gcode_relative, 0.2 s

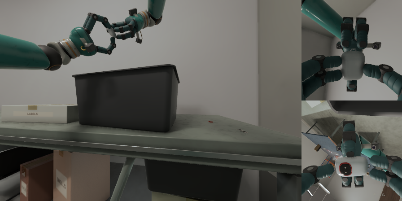R 570 -202 370, 21 78 -58, -83 -17 -53, 52, tips 0 -35 132, 12 34 133, -12 34 133. L 569 -203 373, -22 -78 59, 52 -60 -60, 29, tips 0 25 130, 12 -22 131, -12 -21 130. Camera 170 -59 101, 76 -65 1, -65 -76 0

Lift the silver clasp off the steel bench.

T1 G91 G1 X-7.5 Y-20.3 Z8.0 A-1.1 B0.3 C0.1 S52.4
T2 G91 G1 X0.0 Y0.0 Z0.0 A0.0 B0.0 C0.0 S14.0
T2 M100 (thumb) 0.0 0.0 -0.9
T2 M100 (index) 0.0 1.7 -0.9
